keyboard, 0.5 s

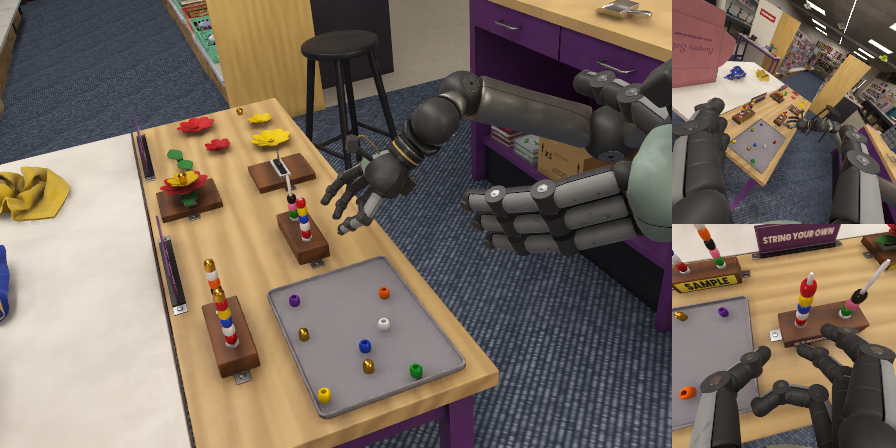R -61 592 958, -74 66 -11, -18 -4 98, 29, tips 0 -24 145, 23 49 147, 0 23 147, -23 -22 98. L 134 235 449, -63 15 76, 66 -41 63, 126, tips 0 76 145, 23 -74 147, 0 -74 147, -23 -74 147. Base. Camera 668, -7 53 85, 99 12 0

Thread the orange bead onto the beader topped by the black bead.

R> d54 f16 s101 e10 j1 L> s1
